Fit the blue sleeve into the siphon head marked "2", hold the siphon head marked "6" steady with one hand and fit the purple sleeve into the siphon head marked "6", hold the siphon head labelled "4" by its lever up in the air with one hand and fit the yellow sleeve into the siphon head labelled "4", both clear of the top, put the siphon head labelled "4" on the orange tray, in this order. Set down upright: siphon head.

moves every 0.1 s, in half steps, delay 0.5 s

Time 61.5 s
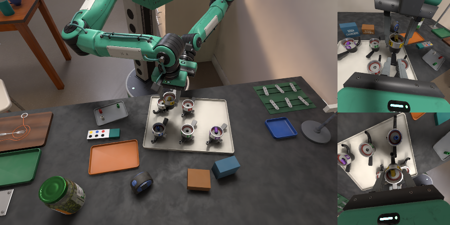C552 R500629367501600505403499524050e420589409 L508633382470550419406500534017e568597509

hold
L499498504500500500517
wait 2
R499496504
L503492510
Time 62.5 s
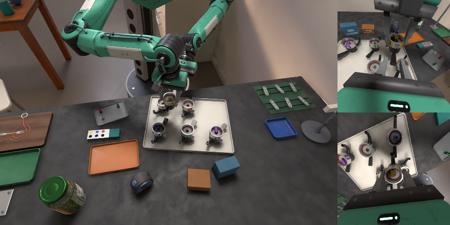C552 R500629367501600505403499524050e420589409 L509633382470550419406500534034e568597509

R476500482498508501500 L508478529
R454502463498512501500 L503486516
R434506446498518501500
R422508433498522501500
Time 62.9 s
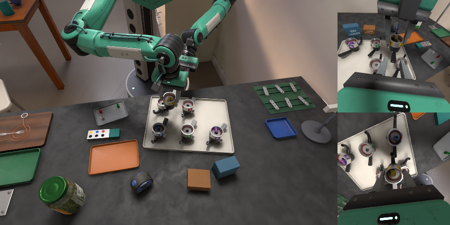C552 R500629367501600505403500524050e420589409 L511629387471550419406500534034e574597512

R420508432498522501500
R420506432498522501500
R418506432496522501500
R417506430496522501500
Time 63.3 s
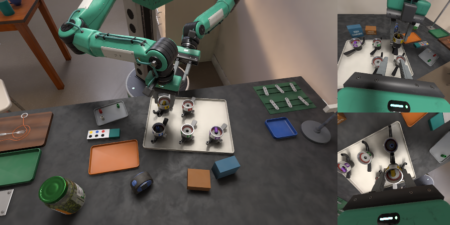C552 R489631358501600504406499534050e415588410 L512626391471550419406500534034e578597514

R417508430496522501500
R419510430496522501500e510492493 L501498504
R422512433497522503500
R431518441497520503500
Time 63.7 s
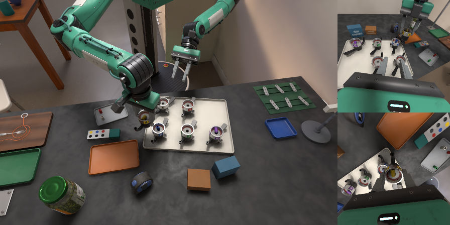C552 R474633345501600503412500547050e410585411 L512626391471550419406500534034e578597514

R448530457497518503500
R468536476498514501500
R487534491498508501500
R498522501498504501500
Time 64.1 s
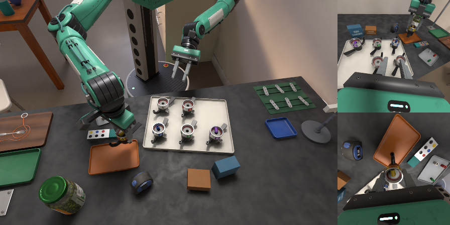C552 R454636328500600501422500563050e411584411 L512626391470550419406500534034e578597514

R501508504
hold
hold
hold
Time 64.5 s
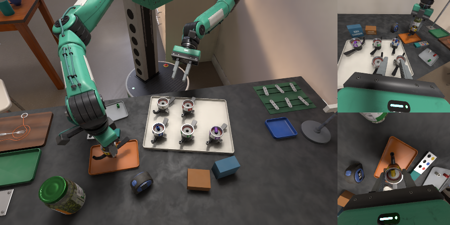C552 R448643323500600501428500569050e414586410 L512626391470550419406500534034e578597514

hold
hold
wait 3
R499508504
R501518504
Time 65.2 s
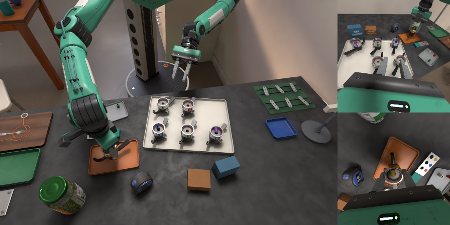C552 R448645323500600500428500570050e414587410 L512626391470550419406500534034e578597514

R501520504
R499516504
R499512504
R499508504
R499504502
hold
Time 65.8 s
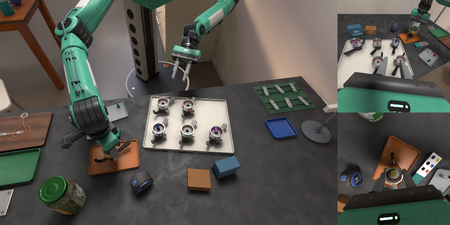C552 R448649323500600500428500570050e415588410 L512626391470550419406500534034e578597514

hold
hold
R501502502498500501517
hold
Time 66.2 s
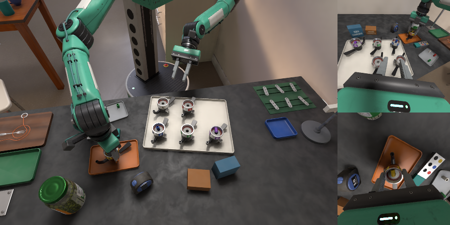C552 R448650323500600500428500570050e415589410 L512626391470550419406500534034e578597514

hold
R499496504
R499492504
R499478504
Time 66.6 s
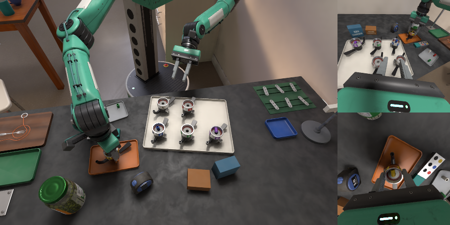C552 R448651323500600500428500570067e415589410 L512626391470550419406500534034e578597514

R499460504
R499444502500500500500
R499434502
R501428504
